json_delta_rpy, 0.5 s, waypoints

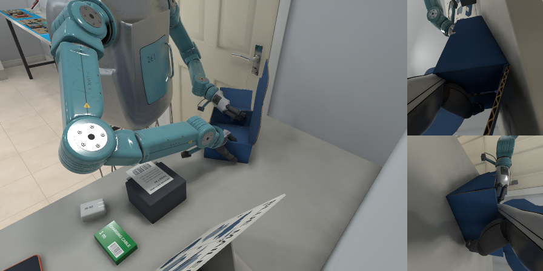R 443 -123 21, 57 10 -81, -9 99 6, 14, tips 14 33 124, 21 62 125, 4 63 125. L 433 95 49, 88 12 -46, -29 90 -32, 9, tips 14 -35 124, 21 -56 124, 3 -62 126. Base. Camera 499 -768 555, -20 79 -58, 96 27 3

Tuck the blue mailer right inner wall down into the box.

{"right": {"position": {"x": 0.8, "y": -3.4, "z": -7.8}, "rotation": {"roll": -0.3, "pitch": -1.4, "yaw": 0.2}, "grip": 0.13, "thumb": {"thumb_x": 1.1, "thumb_y": -0.3, "thumb_z": 0.0}, "index": {"index_x": 0.0, "index_y": -1.0, "index_z": 0.2}, "middle": {"middle_x": 0.0, "middle_y": -1.6, "middle_z": 0.2}}, "left": {"position": {"x": -11.0, "y": 2.7, "z": 45.1}, "rotation": {"roll": -1.9, "pitch": 7.3, "yaw": -0.1}, "grip": 0.38, "thumb": {"thumb_x": 1.6, "thumb_y": 15.2, "thumb_z": -0.2}, "index": {"index_x": 0.0, "index_y": -18.8, "index_z": 1.4}, "middle": {"middle_x": 1.6, "middle_y": -12.4, "middle_z": -1.1}}, "base": {"forward": -0.1, "left": 0.0, "turn_left": 0.0}}
